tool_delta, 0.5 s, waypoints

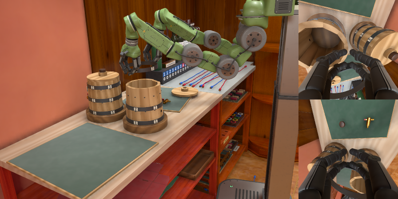R -9 358 1639, -30 95 -2, 86 27 -44, 5, tips 18 -10 147, 18 11 147, -18 9 147, -18 -12 146. L -117 358 1430, -15 95 26, -86 -26 45, 5, tips 19 10 146, 18 -10 147, -18 -10 147, -18 11 147. Base. Camera 643, -2 34 94, 100 5 0

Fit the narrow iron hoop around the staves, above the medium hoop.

R393582508502502515501t500500500i500500501m500502500r500502500 L594449485503495516499t500500499i500500499m500500499r500499500 B500500500
